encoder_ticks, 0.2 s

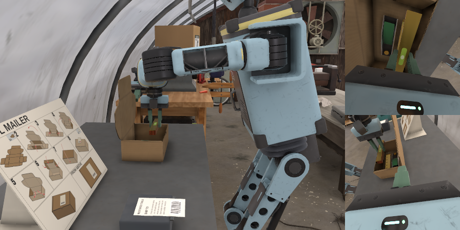R joints 87 51 -83 73 146 -66 -91, 542 -217 183, -1 89 -45, 100 1 0, 0. L joints 101 13 -99 96 84 -80 -5, 420 -2 116, -1 0 -100, -100 -1 1, 26. Torso joints 478. Base. Camera 255 1182 446, 8 -97 -24, -100 -8 0
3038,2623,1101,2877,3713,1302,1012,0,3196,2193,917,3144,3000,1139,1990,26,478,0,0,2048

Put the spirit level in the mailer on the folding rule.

3041,2626,1101,2881,3713,1303,1014,0,3169,2183,886,3123,2971,1173,1983,0,477,0,0,2048
